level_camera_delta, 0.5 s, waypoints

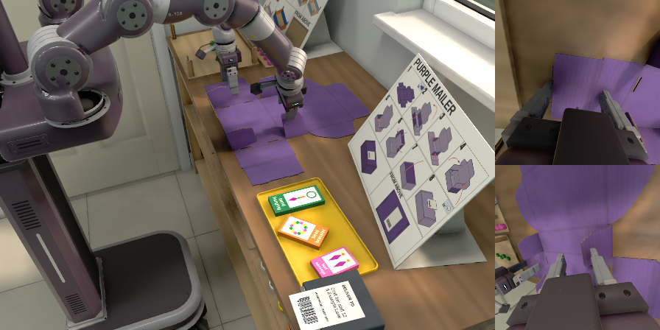R 63 722 1084, -3 88 47, 29 46 -84, 48. L -112 778 1329, 1 100 -5, 30 -5 -95, 90. Base. Camera 793, -4 65 76, 100 7 0

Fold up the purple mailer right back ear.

R498540510489501498500 L500501499499501500499 B500500500
